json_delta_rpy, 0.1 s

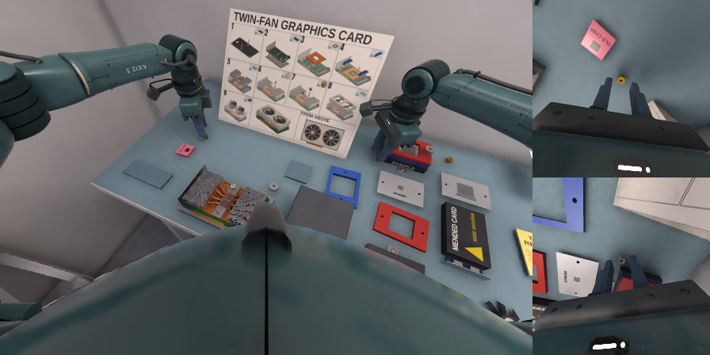R 503 -307 33, 0 1 -100, 99 10 0, 28. L 590 187 43, 0 -1 -100, 99 10 0, 32. Base. Head 0 54. Camera 102 0 474, 58 0 -81, 0 -100 0

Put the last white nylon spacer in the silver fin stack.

{"right": {"position": {"x": -0.3, "y": -0.6, "z": -2.9}}}
